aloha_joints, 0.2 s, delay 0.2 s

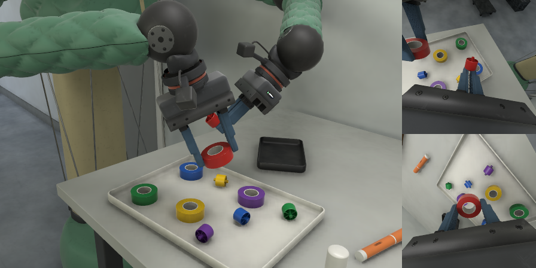R joints 49 53 -49 95 -106 78 -114, 844 -374 135, 22 28 -93, -53 -77 -36, 51. L joints 78 7 -94 69 125 -67 100, 773 -266 134, -45 -54 -71, -77 64 0, 5. Torso joints 747. Camera 1197 -813 392, -61 70 -37, 75 66 0
[1.359, 0.123, -1.643, 1.201, 2.184, -1.161, 1.740, 0.04, 0.848, 0.930, -0.847, 1.666, -1.853, 1.357, -1.987, 0.46, 0.747]

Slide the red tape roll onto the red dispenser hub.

[1.357, 0.124, -1.643, 1.198, 2.184, -1.164, 1.737, 0.00, 0.649, 1.087, -0.713, 1.955, -1.779, 1.054, -1.841, 0.37, 0.747]
